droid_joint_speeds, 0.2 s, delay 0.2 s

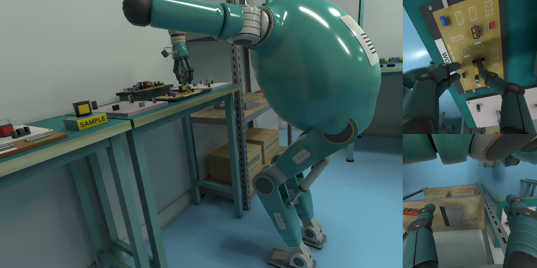R joints 53 110 40 135 -30 113 166, 220 -283 1036, 1 -1 -100, 0 100 -1, 126, tips 0 -75 146, 12 74 147, -12 74 147. L joints 118 86 -73 130 -76 88 55, 409 213 867, 1 -1 -100, 96 -27 1, 34, tips 0 26 145, 12 -25 147, -12 -25 147. Torso joints 331. Base. Camera -321 1001 949, 62 -73 -29, -78 -61 -12

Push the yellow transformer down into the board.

[0.00, 0.00, 0.00, 0.00, 0.00, 0.00, 0.00, 0.00, 0.000, 0.000, 0.000, 0.000, 0.000, 0.000, 0.000, 0.000, 0.000, -0.04, -0.01, -0.02, 0.01, -0.05, -0.04, 0.01, 0.73, 0.000, 0.000, 0.000, 0.000, 0.000, 0.000, 0.000, 0.000, 0.000, 0.000, 0.000, 0.000, 0.00]
